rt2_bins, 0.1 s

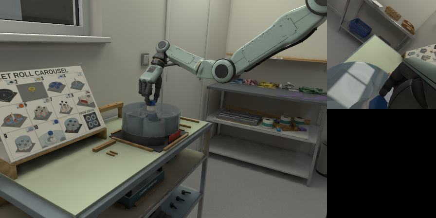R 701 73 1057, 0 0 -100, -5 100 0, 24, tips 20 26 148, 19 86 150, 8 52 89, -13 48 79. Base. Camera 23 988 1342, 53 -80 -27, -82 -56 5

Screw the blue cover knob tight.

0 128 128 128 128 128 137 201 128 128 128 128 128 128 128 128 128 128 128 128 128 128 128
